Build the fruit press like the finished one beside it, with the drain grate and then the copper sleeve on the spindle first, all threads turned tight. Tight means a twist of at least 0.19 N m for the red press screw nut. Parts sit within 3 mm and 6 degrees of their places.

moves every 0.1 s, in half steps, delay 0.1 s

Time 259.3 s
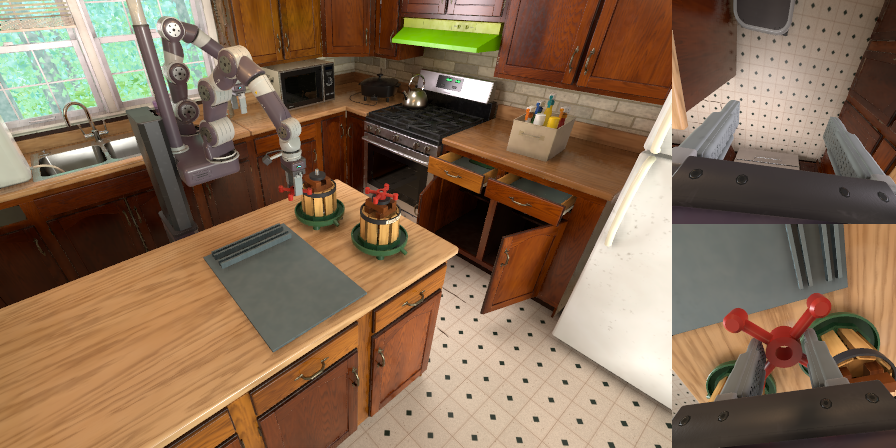C535 R464655536500600500442500581044e421549559 L380629696500600500439500579094e333533660

R538468607500446500500
R540474607502446498500
R539484609502446500500
R539492609502446500500
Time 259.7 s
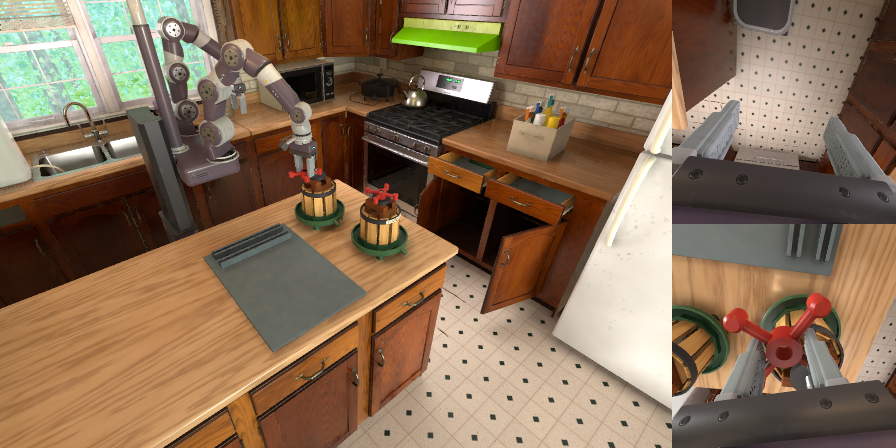C535 R472650558499600500415500553044e422546570 L380629696500600500439500579094e333533660

R537500600502448500500
R532502587502454498500
R521508562502466498500
R511512535502480498500
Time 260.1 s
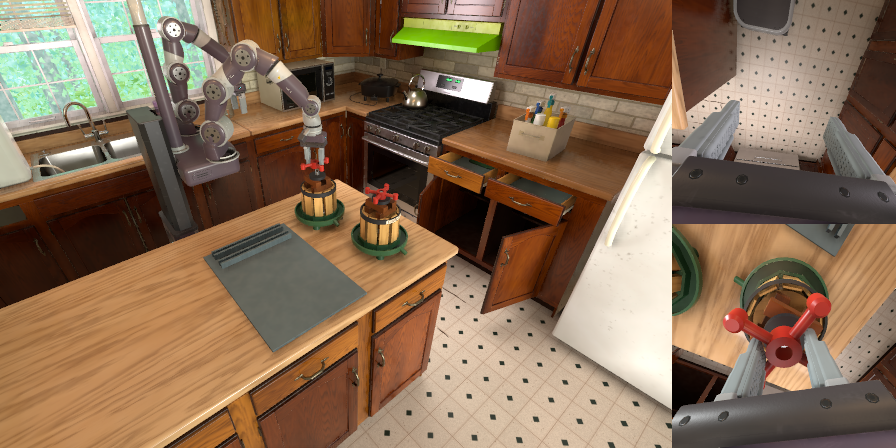C535 R479650578499600500402499521044e426548579 L380629696500600500439500579094e333533660

R503510515
R499504504
R498500500500498500500
hold
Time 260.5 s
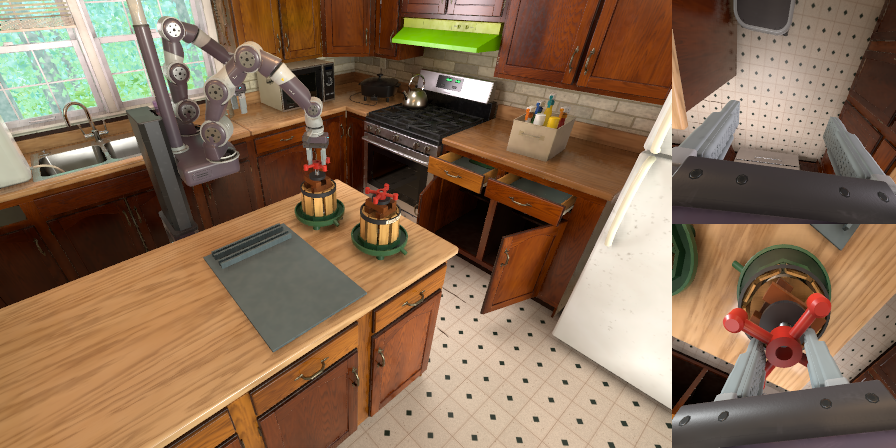C535 R481653581499600501401499515044e428549581 L380629696500600500439500579094e333533660

hold
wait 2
R496494499
R494494499
R494496499
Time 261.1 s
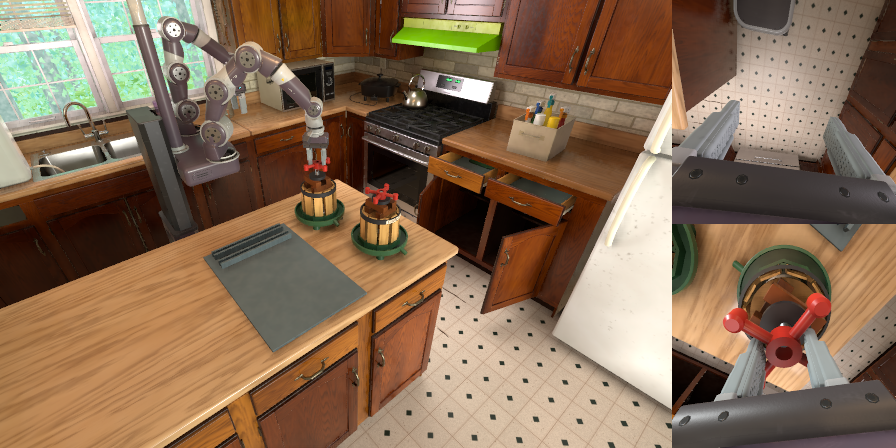C535 R481653580499600500401499514044e429550581 L380629696500600500439501579094e334533660

hold
R496496499
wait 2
R496500501
R496502501502502498500
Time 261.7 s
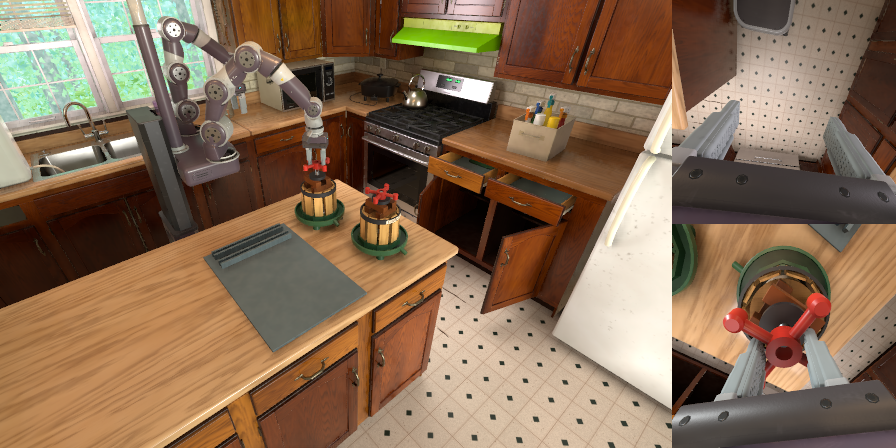C535 R480653580499600500401499514044e428549581 L380629696500600500439501579094e334533660

R496506501
R498506500
R496506499
R496502499
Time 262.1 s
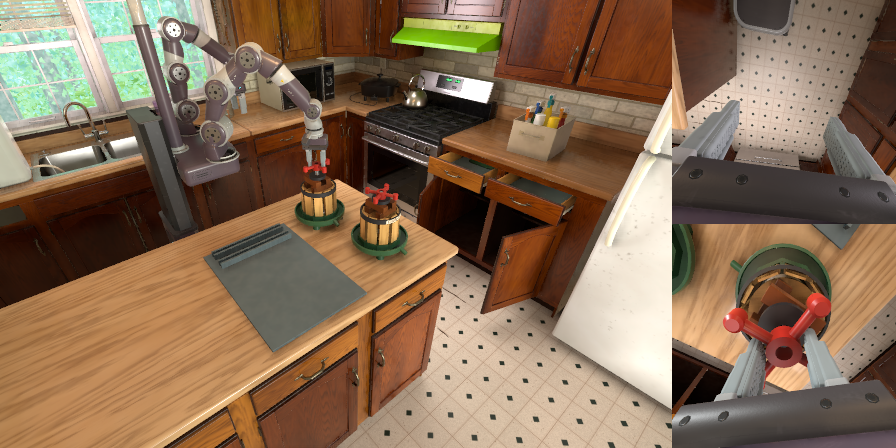C535 R480655580500600501401499515044e429550580 L380629696500600500439501579094e334533660

R496500499
R496496499
hold
hold
hold
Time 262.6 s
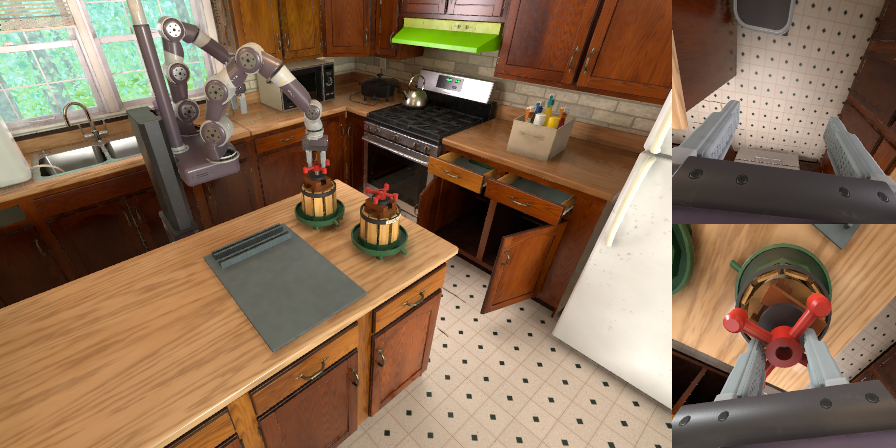C535 R480655580500600501401499515044e429550580 L380629696500600500439501579094e334533660

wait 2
R496496499500522500500
R496496499500550500500
R496496499500578500500
R496496499500598498500
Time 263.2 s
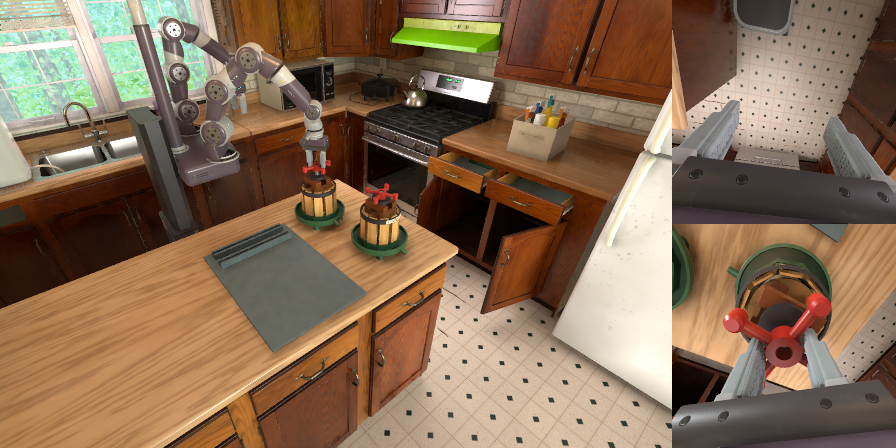C535 R480655580500600501405499532044e429550580 L380629696500600500439501579094e334533660

R496496499500610498500
R496496499500612498500
R496496499500612498500
R496496499500610498500
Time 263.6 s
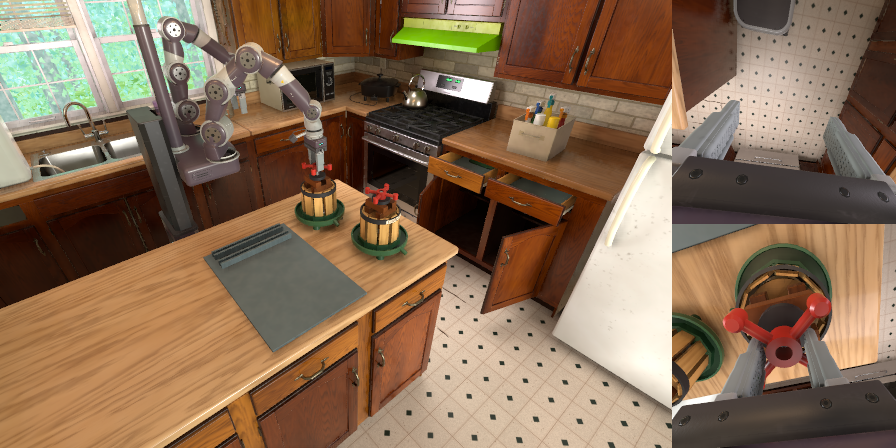C535 R480655580501600501454499589044e429550580 L380629696500600500439501579094e333533660

R496496499500612498500
R496496499500612498500
R496496499500612500500
R496496499500612500500
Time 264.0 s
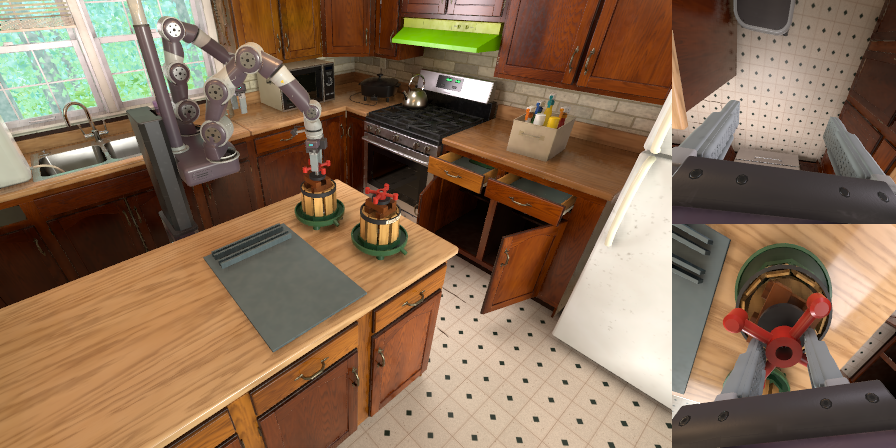C535 R480656580501600500533500594044e429550581 L380629696500600500439501579094e333533660

R496496499500612500500
R496496499500612500500
R496496499500612500500
R496496499500612500500
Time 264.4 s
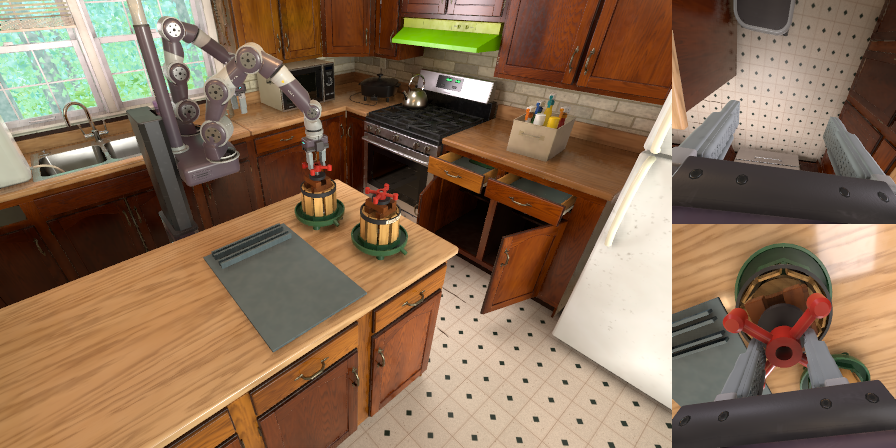C535 R480656580500600499592500540044e429550581 L380629696500600500439501579094e333533660

R496496499500612500500
R496496499500610500500
R496496499500604500500
R496496499500592500500
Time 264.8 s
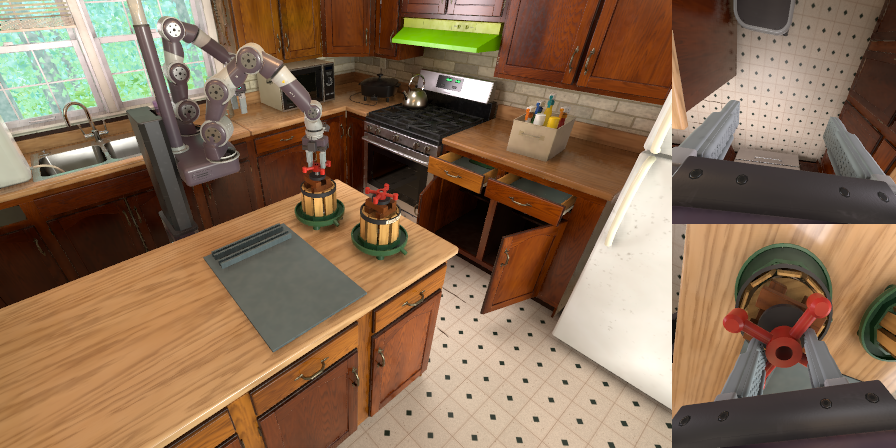C535 R480656580499600499592500460044e429551581 L380629696500600500439501579094e333533660

R496496499500560500500
R496496499500526500500
hold
hold
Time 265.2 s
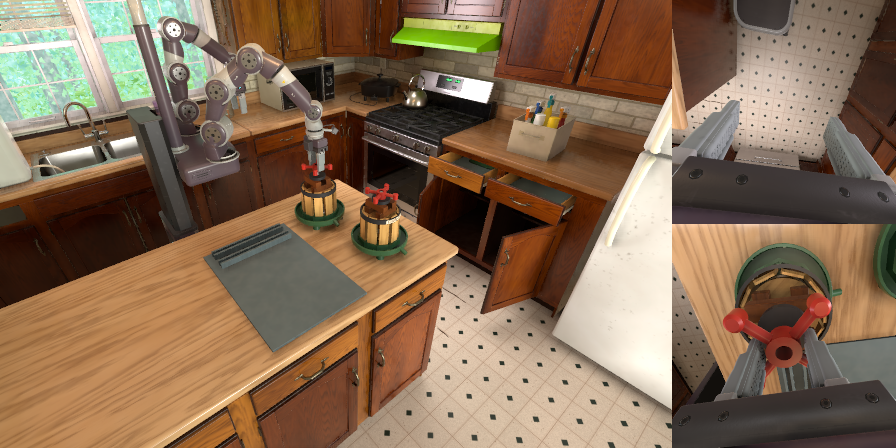C535 R480656580499600499564500423044e430551581 L380629696500600500439501579094e333533660

R496492499500500500510
R496486499
R494470501
R490460508500500500460
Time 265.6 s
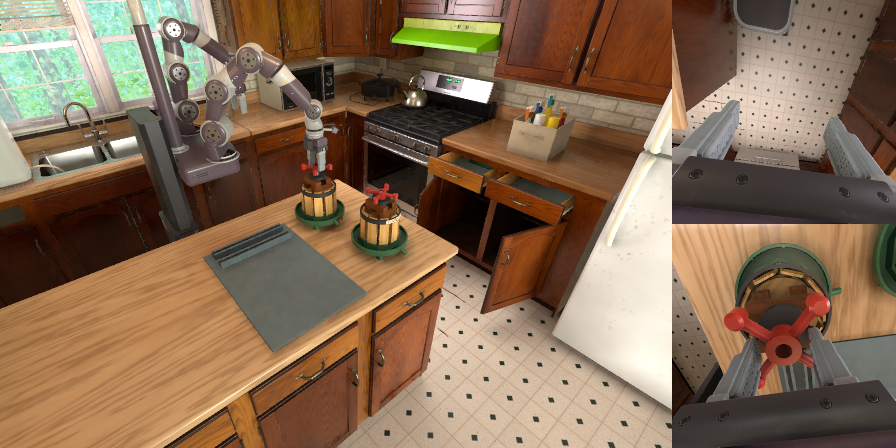C535 R480655580499600499564500423054e429550581 L380629696500600500439501579094e333533660

R479466522500500500460
R469482536502500498460
R462498543
R464510541
